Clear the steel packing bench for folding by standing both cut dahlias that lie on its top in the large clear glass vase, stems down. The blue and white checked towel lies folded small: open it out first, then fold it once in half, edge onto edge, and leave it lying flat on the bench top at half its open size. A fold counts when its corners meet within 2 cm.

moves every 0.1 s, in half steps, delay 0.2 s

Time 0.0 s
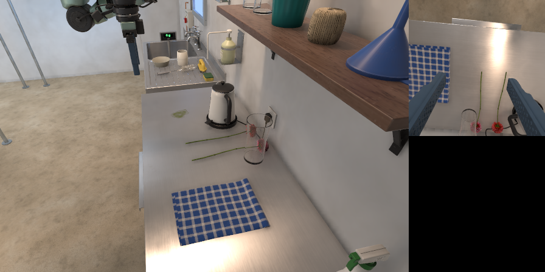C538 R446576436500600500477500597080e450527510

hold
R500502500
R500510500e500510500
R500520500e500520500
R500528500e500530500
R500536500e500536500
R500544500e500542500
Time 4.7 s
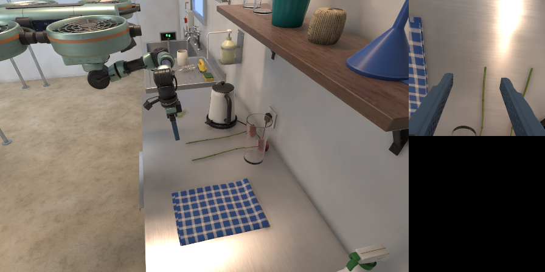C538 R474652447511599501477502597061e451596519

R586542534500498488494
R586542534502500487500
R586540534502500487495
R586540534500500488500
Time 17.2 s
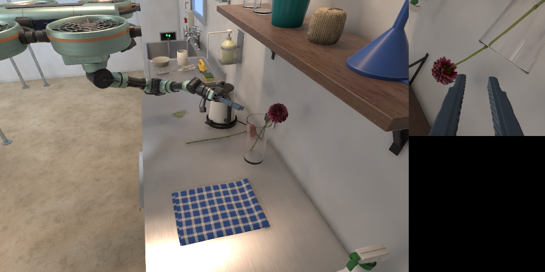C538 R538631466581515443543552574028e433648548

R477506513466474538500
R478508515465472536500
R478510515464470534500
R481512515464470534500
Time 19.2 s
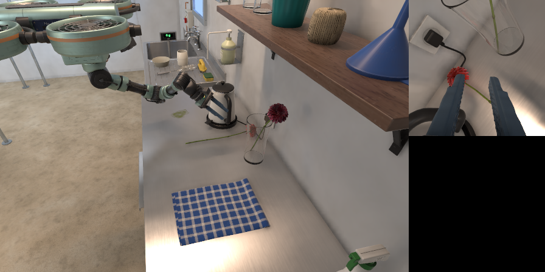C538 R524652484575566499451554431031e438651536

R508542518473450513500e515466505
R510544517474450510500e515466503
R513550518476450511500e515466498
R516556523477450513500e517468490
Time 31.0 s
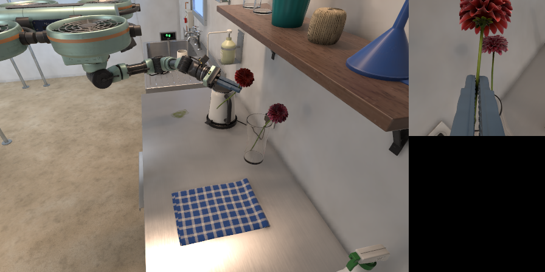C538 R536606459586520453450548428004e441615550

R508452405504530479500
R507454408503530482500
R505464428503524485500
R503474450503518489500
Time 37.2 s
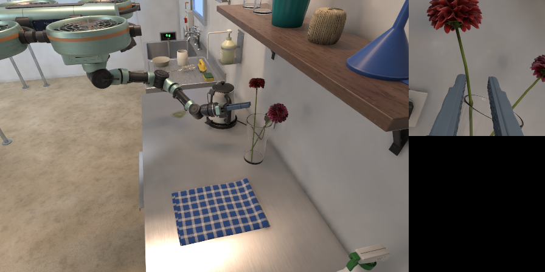C538 R550633478593471478470472409028e441634545

R462524469512524514500e488472532
R459526464513528515503e488464532
R455528461512530516500
R453530462513530518504
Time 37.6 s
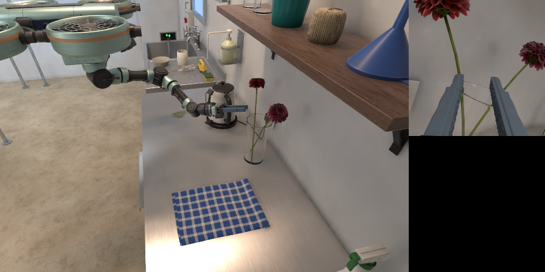C538 R545636473592479466462474411034e439631550

R454530464513530518500
R454528464512530516503
R453528462513530515500
R453528462514530517504
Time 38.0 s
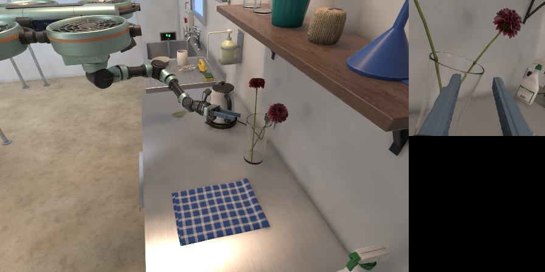C538 R535643465583495445446476420041e436624556

R454530460516528516500
R456530456519526517504
R460534447523524517500
R466534444527522515504
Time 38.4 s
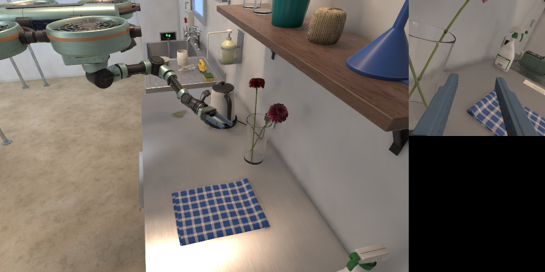C538 R525649457569511429432477430048e435620558

R471534441529518514500
R474532439530514513504
R476532438531514510500
R477532439533514509503
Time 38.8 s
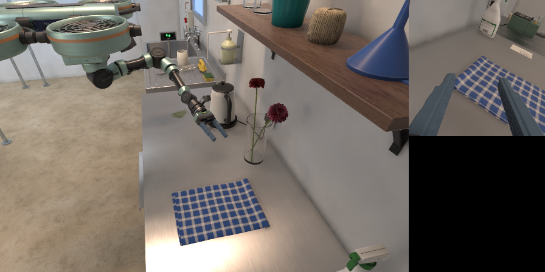C538 R517656444554533423424481438056e441605549

R475532440534514511500
R475530440532512512504
R475532440532512512500
R478530441531514510504
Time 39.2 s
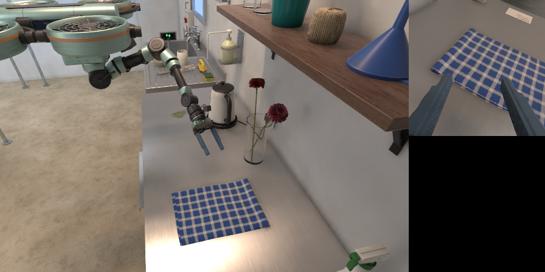C538 R511664431542555428418489443063e447588528

R476530442531514510500e501496405
R474530443532514512504e501510412
R475530440534514511500e503530420
R476530442533514509504e504546422
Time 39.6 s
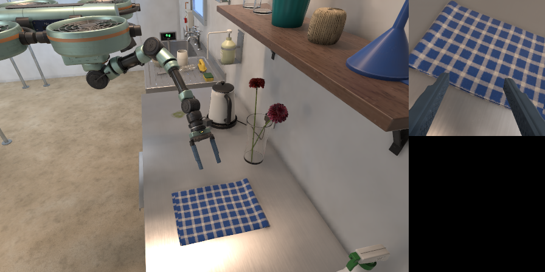C538 R506670418530574440413495450071e447583506

R477532444531512510500e500558419
R476532447531512510500e494570416
R483542462523510508500e492572433
R490550478514506504500e494566457
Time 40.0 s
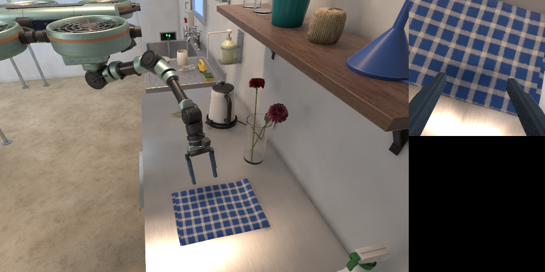C538 R501677405518589457409499459079e448593488

R498534492507502500500e496540477
Re499514494
R500498500
hold
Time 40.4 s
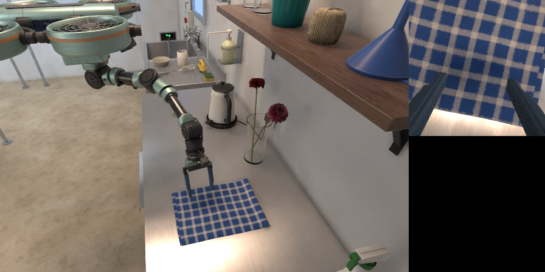C538 R498686399513594468407500464079e446606477

R500502500
R500522500
R500540500
R500540500
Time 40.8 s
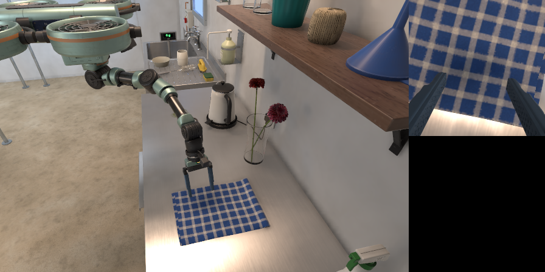C538 R498686399513594468407501463079e446606477

R502532499
R500526500
R500520500
R500510500
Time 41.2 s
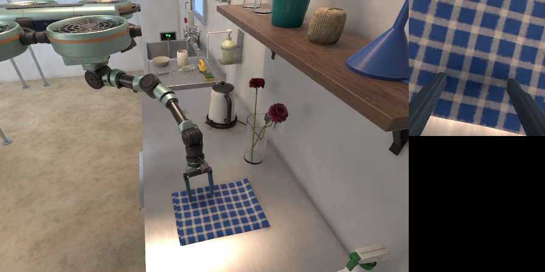C538 R498694399513594468407500464079e446611476

R500504500
hold
hold
R500504500
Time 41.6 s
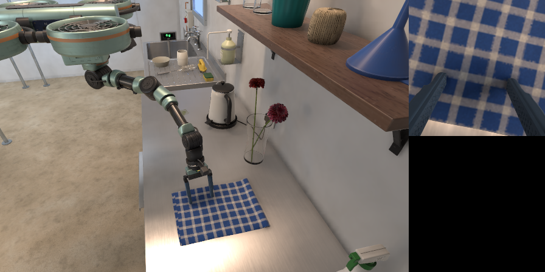C538 R498696399513594468407501463079e446613476

R500506500
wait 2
R495506503504492502500
R486506508509484504500
R480506509513480506500e493498492
R476506511513478506500e496500493
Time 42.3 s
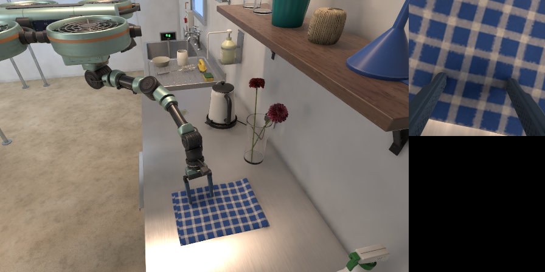C538 R498696399513595470409500460079e446613476

R475506512514476508500e493500488
R471506514514474508500e493496488
R468506513512470509500
R467506514513468511500
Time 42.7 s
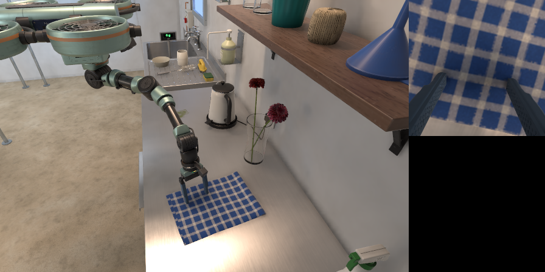C538 R493697402512597481417500445079e445612474

R468506516513466511500e495508491
R466506517511466512500e497504495
R464506518510464513500e497498499
R463506519509462511500e499490498
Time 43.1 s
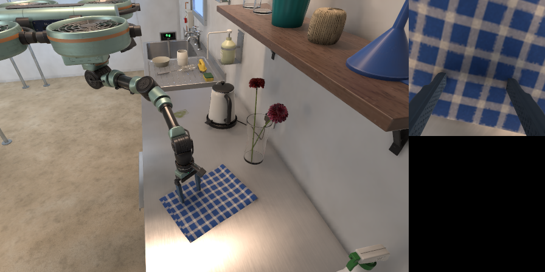C538 R486697405509599492432500426079e444611472

R463506519508462509500e502488503
R461506520506462510500
R461504520503460510500
R461504520502460508500
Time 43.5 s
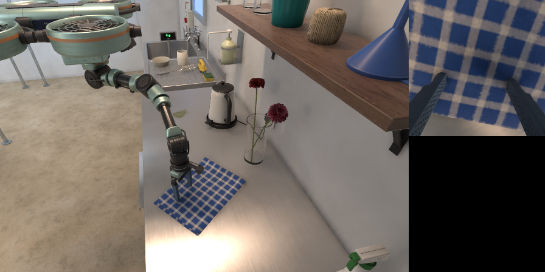C538 R479697408503600499455500411079e444609472

R460504518502462508500
R463504519501462506500
R464504518502462503500e508486523
R465504520502464503500e509490525
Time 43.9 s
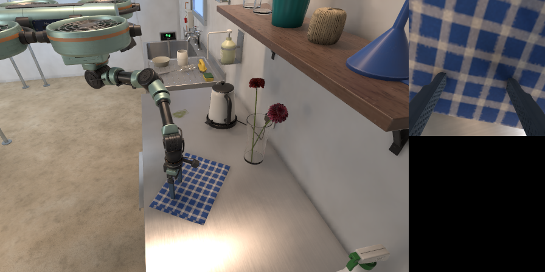C538 R471697412497600500482500402079e446605476

R466504517501466502500e507486524
R468506516500466500500
R469504515500468500500e504484519
R469504515502472499500e505494518
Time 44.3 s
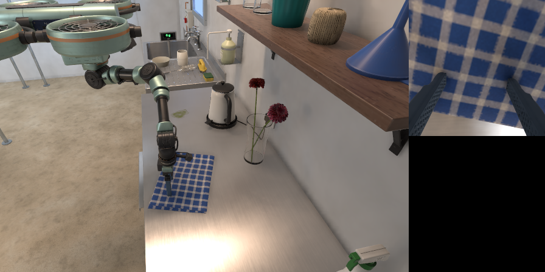C538 R464697416497600500509500400079e447601481

R473506513501474497500
R476506511501476497500
R479506512502478499500
R482500508502482499500e502498508
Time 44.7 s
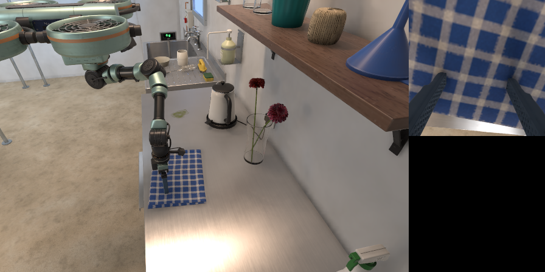C538 R458697419499600499529499404079e448598484

R491476505502490499500e505500518
R505450497501498497493e503490517
R538442483503504494500
R568452470507506489500
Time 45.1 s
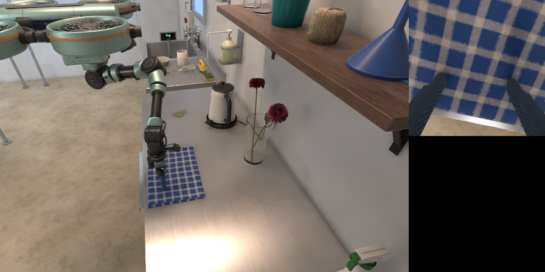C538 R456694420500600500538500408079e448596486

R586466460510508485493
R594474458511510482500
R594478458509512483493
R588480461509510483500
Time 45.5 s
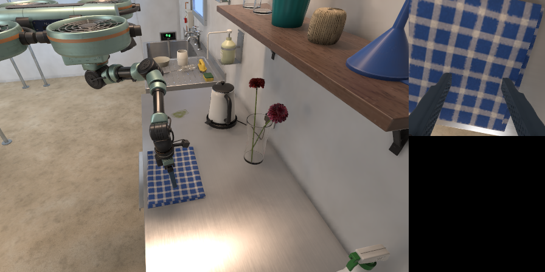C538 R471684413510599506534502406065e446596480

R572500468507508484493
R549524477505506488500
R528526489500504493493
R511512496
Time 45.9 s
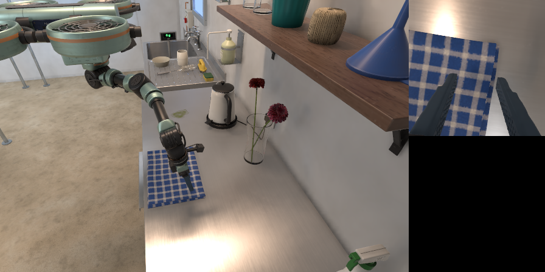C538 R488682406520597511528505404051e439605465

R504502500499500498493
hold
R499502498502500499495
R503518498502500496500
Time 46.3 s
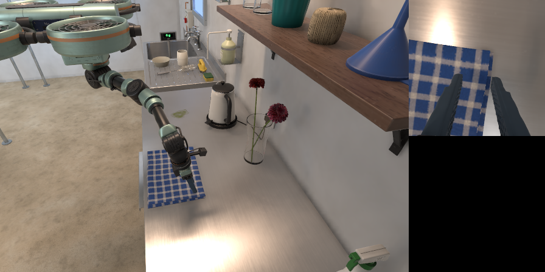C538 R490685405522597511527504404037e437610461

R508538498502500492500
R509544500501502490500
R508540498500502493500
R504532500501500495500
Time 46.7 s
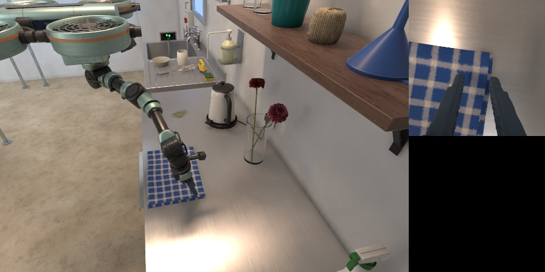C538 R491690405526596512527505404032e435613460

R502524499
R500514500500500500500
hold
hold
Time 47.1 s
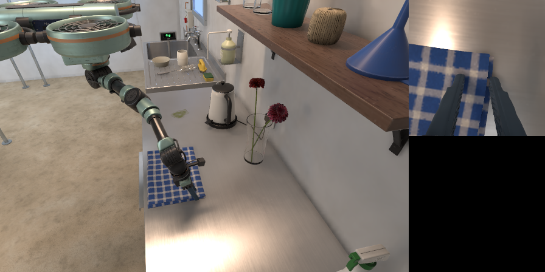C538 R492696405529595513526505404032e434618458

hold
hold
R500502500
R500504500
hold
hold
R500504500
R500506500
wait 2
R499506503500500500490
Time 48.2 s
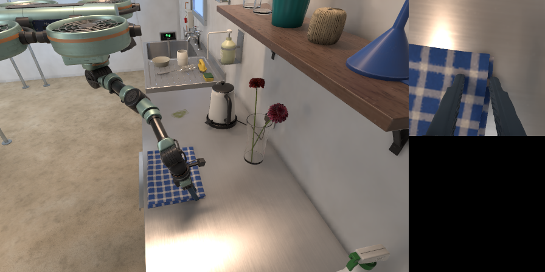C538 R492697405529595512526505404032e434618458

R498506508500500500490
R499506510501500502490
R497506511501500502490
R496506509500500500491
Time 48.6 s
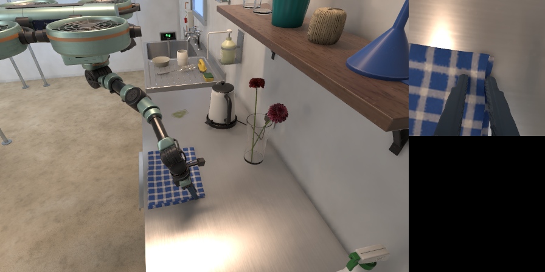C538 R492697405529595512526504404023e435617459

R497506511500500500493
R497506511501500502494
R499508510
R500510507
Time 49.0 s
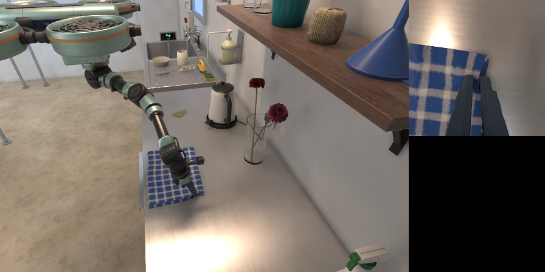C538 R491696407529595512526504404008e438614462

hold
hold
R499476510
R498442520499500503500
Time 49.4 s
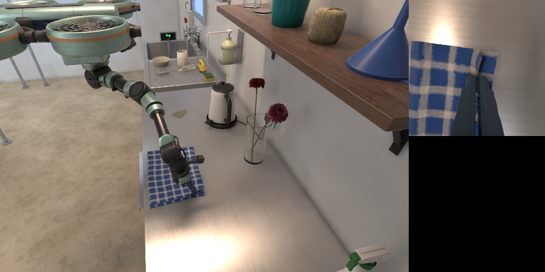C538 R491696408529595512526504404003e438613463

R497414527498500504500
R494404533499500505500
R492402542499500505500
R490406547499500505500
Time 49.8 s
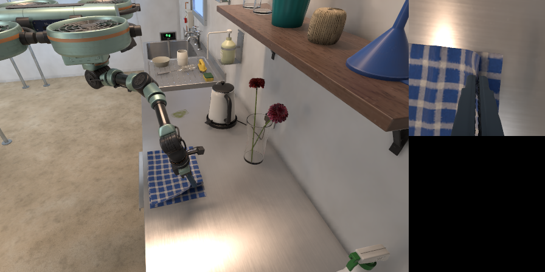C538 R491685411528595511526504404003e442604470

R488412555499500505500e516450572
R487416563500500504500e520472583
R486422568500500504500e518484584
R486426572499500505500e516492588
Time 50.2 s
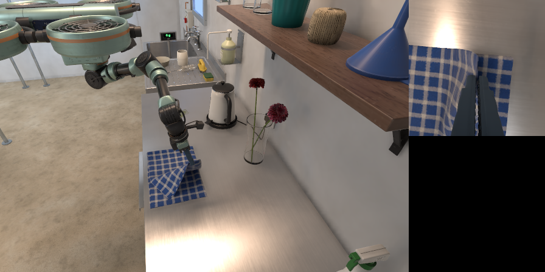C538 R488664422524597510526503403003e445589484

R485432578499500505500e512500590
R483438583499500505500e501490587
R482448589499500505500e491482588
R480456594499500505500e492496590
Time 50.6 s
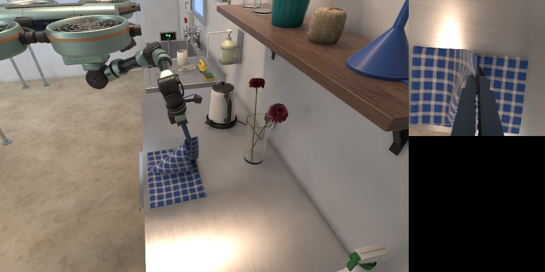C538 R485647438521597508525503403003e449586504

R479464597500500507500e488504592
R479472600e478500591
R478480602500500504500
R478486602499500505500
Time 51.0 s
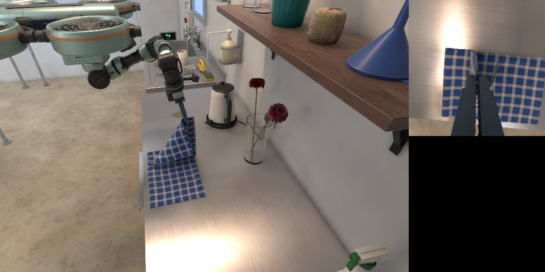C538 R481637458518598507525502403003e446585525

R478496602500500507500
R478508602500500507500
R479520600499500505500e446516584
R478530598499500505500e441518578
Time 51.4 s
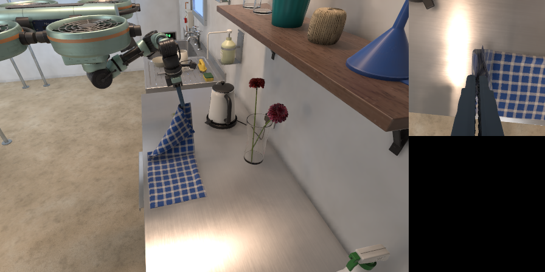C538 R476634481515599506525502403003e438585545

R478540595499500505500
R479546593499500505500
R482554589500500504500
R481560584500500504500
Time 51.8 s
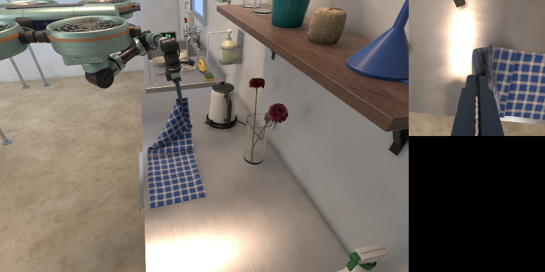C538 R471640502511599504524501403003e425590563

R483566579499502505500
R483572574499502505500
R485576571500500504500
R488580567499500503500
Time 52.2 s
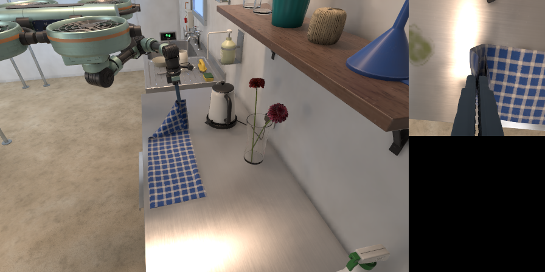C538 R467653521508600503524501403003e412599575

R487582565498500504500
R486584561499500505500
R488582555
R490578552499500503500e466546508
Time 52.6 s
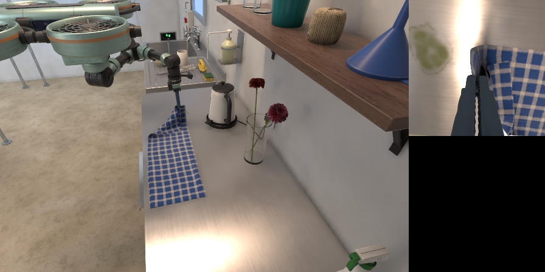C538 R463671536504600501523500403003e400610581

R492564542499500503500
R493552532499500503500
R494546526
R496540521501500502500
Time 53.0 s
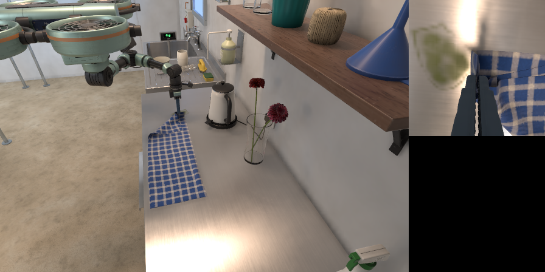C538 R461688547502600500523500403003e394619582

R496524514
hold
hold
hold
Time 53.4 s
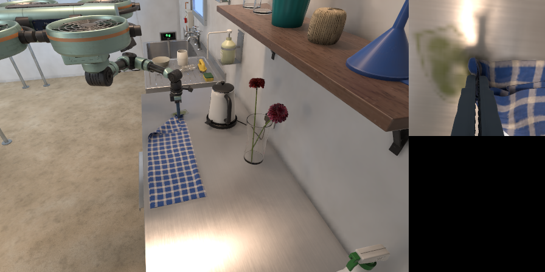C538 R460695552500600500523500403003e392622582

hold
R498506504500500500507
R498508508498500501513
R497508511
R498500513
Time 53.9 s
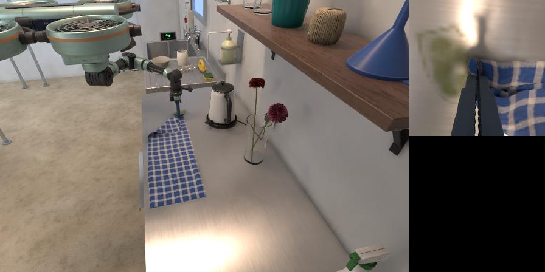C538 R460696553500600500523500403009e391622583

R494496526
R491490537502500499513
R494458529
R499424505500504500507
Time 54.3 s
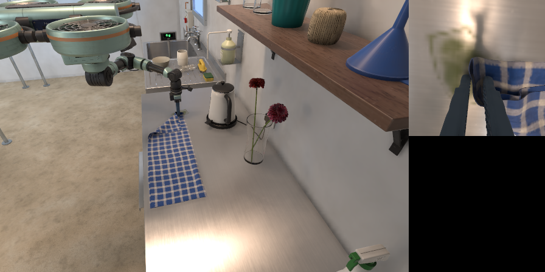C538 R459696557500600500523500403022e389622583

R505422472500516500500
R511440443500528500503
R515458429501536502500
R516466424501538502503
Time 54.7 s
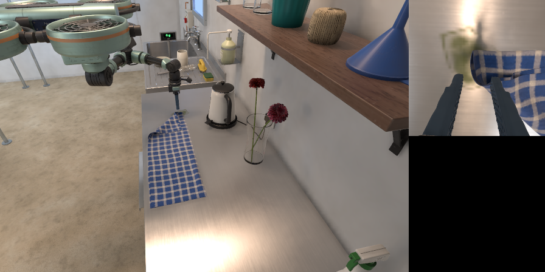C538 R459682555501600500515500401038e388615584

R515468425500536500500
R514470428498536501500e551492485
R513474435498532501500e548494484
R511478447500526500500e537494488
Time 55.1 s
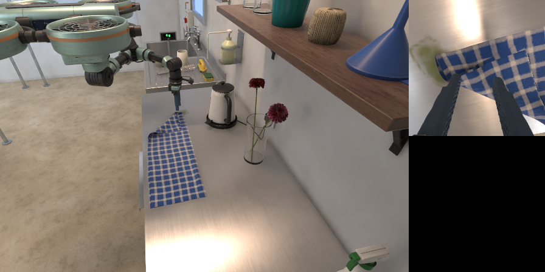C538 R462674539500600501487501401041e398610581

R506488471500514500500
R501498490500504500503
hold
hold
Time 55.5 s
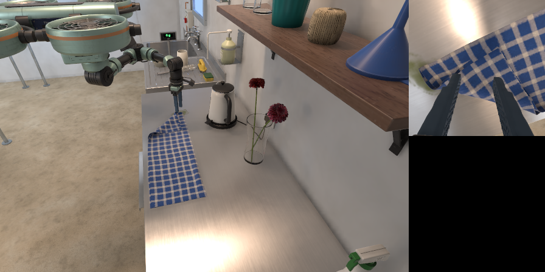C538 R464671530500600501472500404042e407609578

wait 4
R501500502
hold
hold
hold
R501504497500490500500
R501506495500478500500
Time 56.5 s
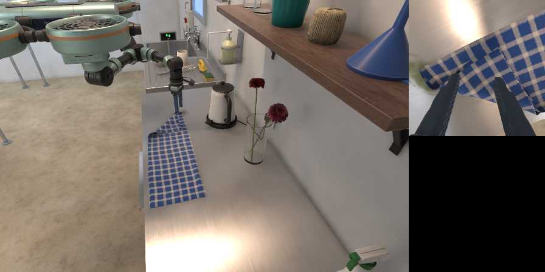C538 R464671530500600500472500404044e407609578

R502508492500470500500
R502510492500464500500
R502512492500464500500
R503512494500464500500
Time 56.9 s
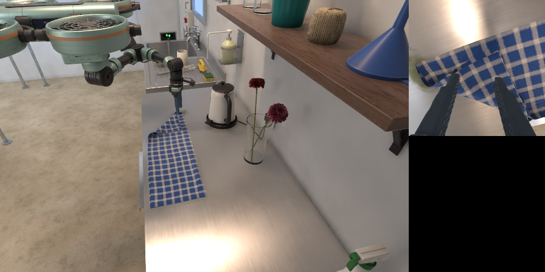C538 R465672529500600501485501401044e408609578

R505510493501464502500
R504510491501464502500
R502510492502464499500
R502510492502464499500
